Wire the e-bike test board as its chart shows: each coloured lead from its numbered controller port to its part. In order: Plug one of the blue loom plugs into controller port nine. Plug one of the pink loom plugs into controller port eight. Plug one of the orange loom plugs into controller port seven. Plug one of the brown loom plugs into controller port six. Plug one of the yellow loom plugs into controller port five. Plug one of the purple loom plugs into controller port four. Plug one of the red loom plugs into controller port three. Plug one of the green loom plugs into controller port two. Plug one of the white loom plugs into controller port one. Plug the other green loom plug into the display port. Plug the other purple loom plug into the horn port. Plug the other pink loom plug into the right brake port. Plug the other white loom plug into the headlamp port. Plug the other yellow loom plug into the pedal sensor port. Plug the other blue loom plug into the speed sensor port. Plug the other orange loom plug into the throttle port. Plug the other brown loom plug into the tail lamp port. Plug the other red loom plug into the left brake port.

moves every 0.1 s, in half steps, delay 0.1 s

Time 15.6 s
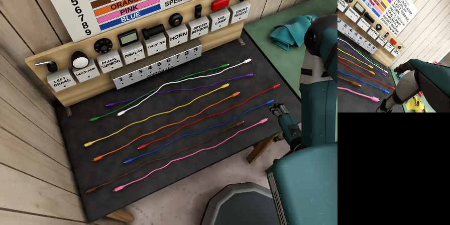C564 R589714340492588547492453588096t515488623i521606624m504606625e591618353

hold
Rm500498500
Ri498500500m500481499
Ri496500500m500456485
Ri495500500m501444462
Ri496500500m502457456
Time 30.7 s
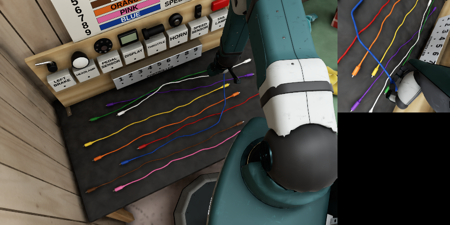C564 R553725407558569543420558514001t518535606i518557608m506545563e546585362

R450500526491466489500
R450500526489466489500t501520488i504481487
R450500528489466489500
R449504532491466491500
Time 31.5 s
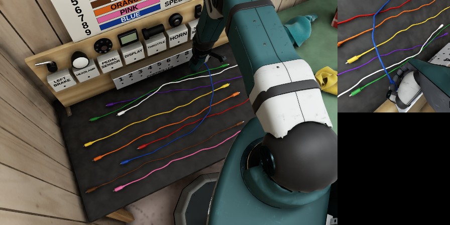C564 R532728422543569558433568470001t518535606i519557608m506545563e534593361

R484520527
R491510513
Rt502516491i503484489m500501499
Rt501512494i502488492
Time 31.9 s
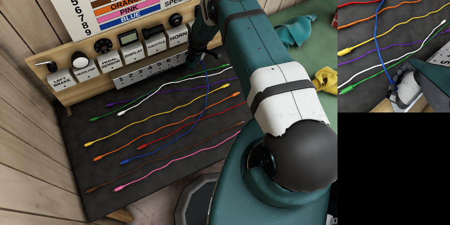C564 R529732427543569559434568469001t517535606i519557608m506545563e533601361

R500500500t501509496i502490494
hold
hold
hold
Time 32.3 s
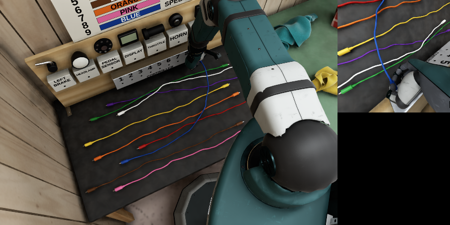C564 R529732427543569559434568469001t517535606i521557609m506546562e533601361

hold
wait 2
R498498502
R496494502504504502500
R494492504506508504500
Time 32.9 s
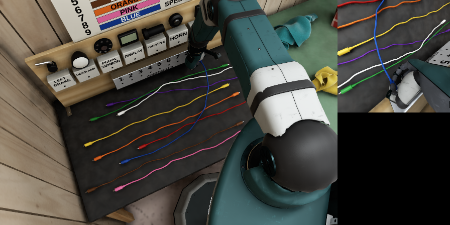C564 R528731427543569559433568469001t517535606i521557609m506546562e533601361

R494496506506508504500
R493502507
R495506508
R497508508
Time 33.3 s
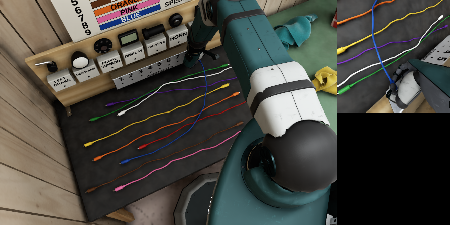C564 R527731429544568559431567474001t517535606i521557609m506546562e532601361

R498508506
R498506504
R498504504t502508497i500490493m500500501
R498500506498498500500
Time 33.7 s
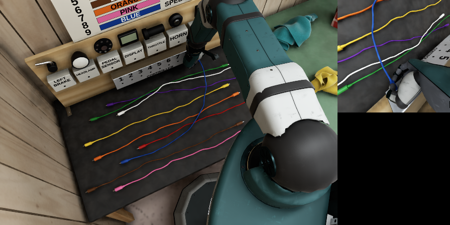C564 R527732429544568559431567474001t518535606i521557609m506546562e532603361

R499498508t502510495i501488492
R499498510496498498500t501513493i501487491
R501498508t501511494i502489493
R500496506498500500500t501513493i503487492
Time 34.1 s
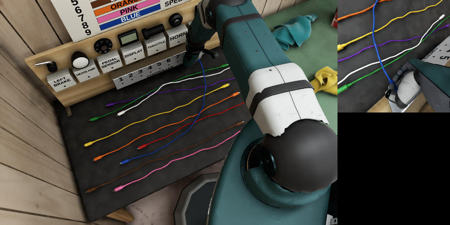C564 R527733430544569558432567471002t519534607i519557608m506546563e532604361

Rt501515492i503486491
R500498506t501517490i503484489
Rt502519489i504483488
Rt501520488i504482487
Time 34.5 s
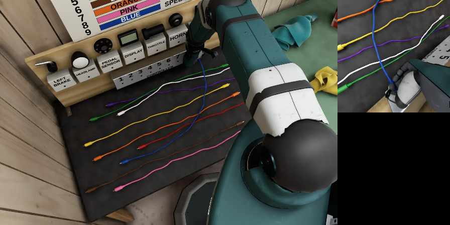C564 R527733430544569557432567471002t519535607i519557608m506546563e532604361

hold
R499498508
R499498510
R497498514
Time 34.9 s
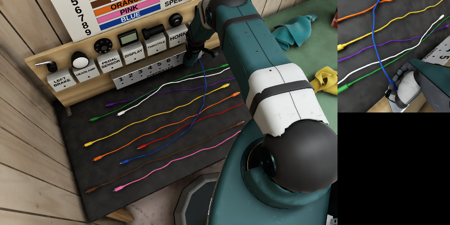C564 R527733430544569557432567471002t519535607i519557608m506546563e532605361

R497496518
R494496520
R494496522
hold
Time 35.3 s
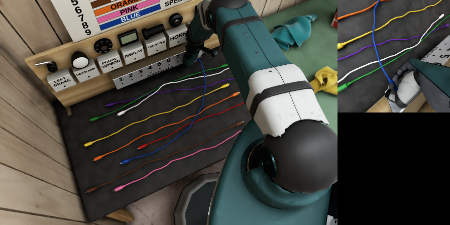C564 R526733431544570557432567471001t520535607i519557608m506546563e532606361

R494494520
hold
hold
hold
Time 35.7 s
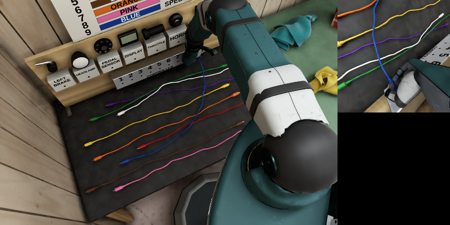C564 R526733432544569557432567471001t521535607i519557608m506546563e532607361

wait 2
R497496512
R497496514
R497496516
hold
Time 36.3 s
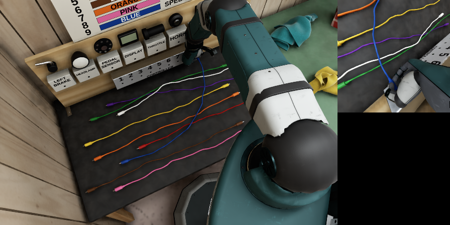C564 R526733433544570557432567471001t521535607i519557608m506546563e532607361

hold
R497492516
R499488514
R499488516
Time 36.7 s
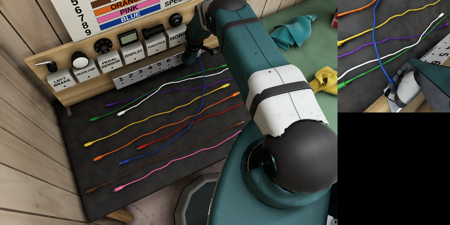C564 R526733433544570557432567470001t521535607i519557608m506546563e532607361

R497490518
R497488518
R496488520
R498490522
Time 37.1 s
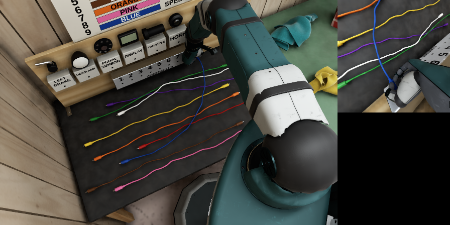C564 R526732433544570557432567470001t521536607i519558608m506546563e532607361

R498494522
R496496520
R492496519
R490494519
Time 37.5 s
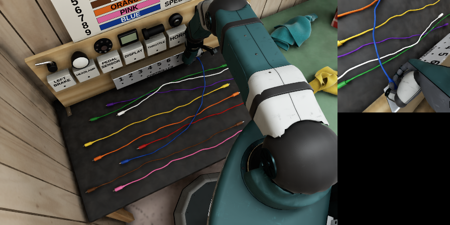C564 R526732433544570557432567470001t522536607i519558608m506546563e532607361

R491492517
R492490519
R496490520
hold
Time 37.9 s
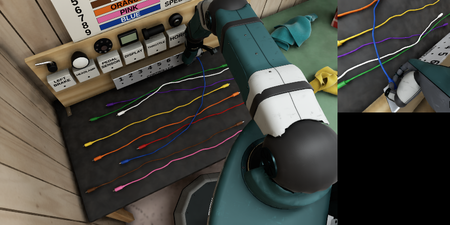C564 R526732433544570557432567470001t522536607i519558608m506546563e532607361

R496490520
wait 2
R497488518
R499488516
R497488518
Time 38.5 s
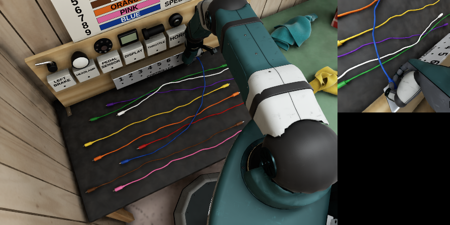C564 R526732433544570557432567470001t522536607i519558608m506546563e532607361

R496488520
R496484522
R496482522
R498486524
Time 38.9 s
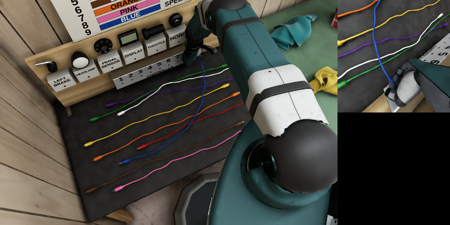C564 R526732433544570557432567470000t522537607i519559608m506546563e532607361

R498492524
R494494522
R492494519
R490490519
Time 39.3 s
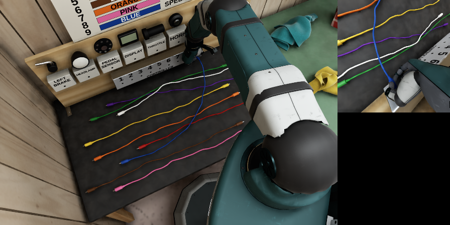C564 R526732433544570557432567470000t522537607i519559608m506546563e532607361

R488488519
R492486519
R496486522
hold
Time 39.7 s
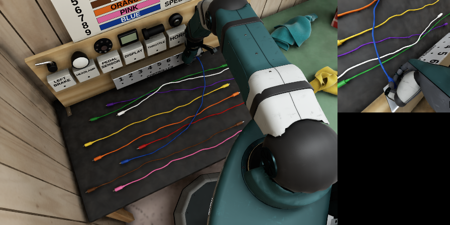C564 R526732433544570557432567470000t523537607i519559608m506546563e532607361

hold
R504486500
R514486481504504502500
R525490460502508502500
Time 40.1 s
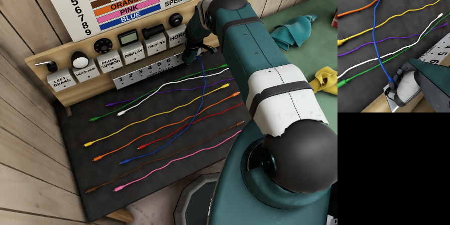C564 R526731433544569557432567470000t522537607i519560609m506546563e532606361

R537494443502512502500
R547496438504520506500
R550496448505530508500t504513491i503484490
R549496460507536511500i503486491
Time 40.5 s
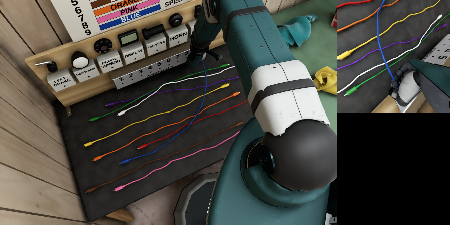C564 R532731425547569555428566478000t516543604i520551605m506546563e535598362

R551498468507536511500t504514491
R548498472507534511500t504516490i503485489
R534500481506524506500i504484489
hold
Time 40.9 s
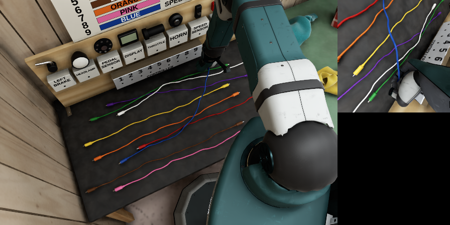C564 R543730417554570546421561501000t516543604i520550606m506546563e540593362

R502500500
R500500500500500500500t505517489i504483488
R500500500
Rt505518488i504483487
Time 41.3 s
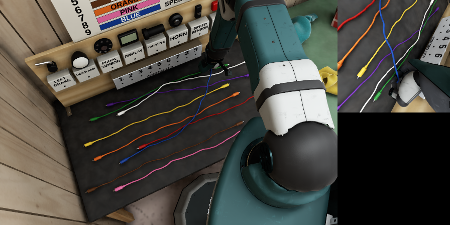C564 R545730416555570544420560505000t516542605i519550607m506546563e541592362

hold
hold
hold
hold
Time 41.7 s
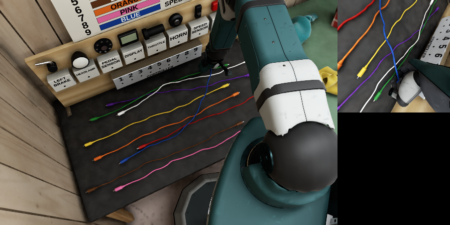C564 R545730416555570544420560505000t516542605i520550607m506546563e541593362

hold
hold
hold
hold
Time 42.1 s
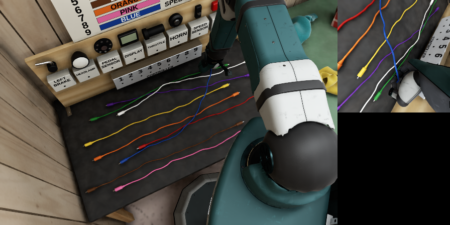C564 R545730416555570544420560505000t516542605i520550607m506546563e541593362

hold
hold
hold
hold
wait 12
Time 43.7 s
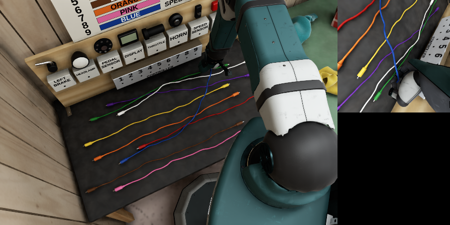C564 R545730416555570544420560505000t516542605i520550607m506546563e541593362

hold
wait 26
R498502502504510504500t505517488i504484487
R496506506509520511500t504509494i502493493m500500502
R495510508511526513500t502495500i499508499m500498507
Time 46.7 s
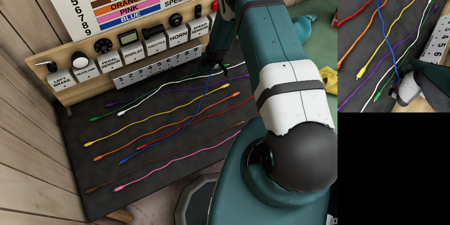C564 R544731416556571543419558510000t516542605i519550607m506546563e541593362

R493512507511528515500t502487502i498516500
R493510509513528517500t502486503i498515501m500499509
R493510509515528517500t500489503
R493510509513528517500t500495500i499504501m500499504
